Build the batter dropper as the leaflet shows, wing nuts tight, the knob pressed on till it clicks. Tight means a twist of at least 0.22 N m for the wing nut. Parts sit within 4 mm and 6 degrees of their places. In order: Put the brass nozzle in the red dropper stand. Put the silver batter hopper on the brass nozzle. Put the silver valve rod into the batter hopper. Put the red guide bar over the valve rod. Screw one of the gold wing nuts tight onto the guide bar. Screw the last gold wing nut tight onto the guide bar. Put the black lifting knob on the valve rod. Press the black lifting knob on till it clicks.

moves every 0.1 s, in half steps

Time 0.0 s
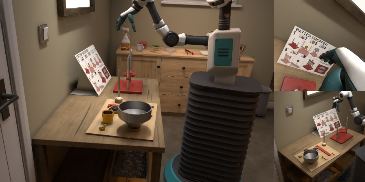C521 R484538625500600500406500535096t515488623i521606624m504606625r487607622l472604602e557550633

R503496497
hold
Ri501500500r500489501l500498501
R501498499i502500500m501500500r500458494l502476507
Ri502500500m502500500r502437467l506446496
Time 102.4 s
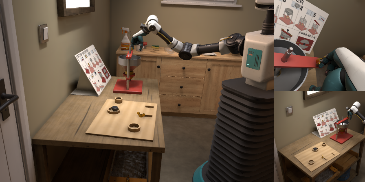C521 R503576672499600500417499555029t515517625i514579626m506543574r490540566l479539560e591573654

R447498485i501496500
R447498512
R468500539i501501500
R497500554i501503500
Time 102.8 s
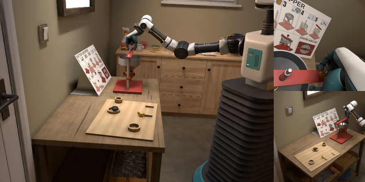C521 R493576674500600500416500554026t515517625i516573625m506543574r490540566l479539560e580569640

R530496554
R550494537i499504500
R560494505i499503500
R555494474i499501500
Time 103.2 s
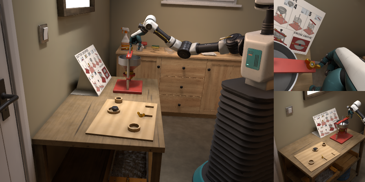C521 R502576680499600500416499555030t515517625i516580625m506543574r490540566l479539560e589570653

R534496447i499498500
R506498439
R474500448i500495500
R454498467i501495500
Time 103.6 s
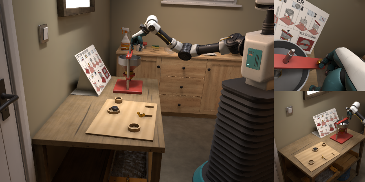C521 R501576670499600500417499555028t515517625i514577625m506543574r490540566l479539560e589574653

R447498496
R453498522
R478500545i501502500
R506498556i500503500
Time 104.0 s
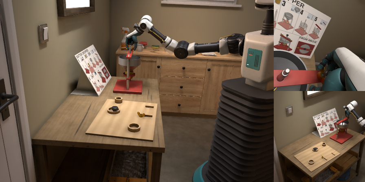C521 R493576675500600500416500554026t515517625i516573625m506543574r490540566l479539560e580568640

R537496549i500503500
R557494527i499504500
R560494492
R552494466
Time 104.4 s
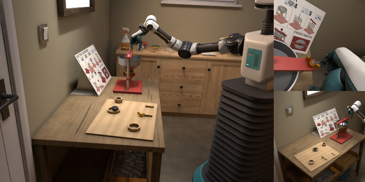C521 R503576679499600500416499555030t515517625i515580625m506543574r490540566l479539560e590571655

R530496452
R511498451i500496500
R495498458i501491500
R485498463i503487500
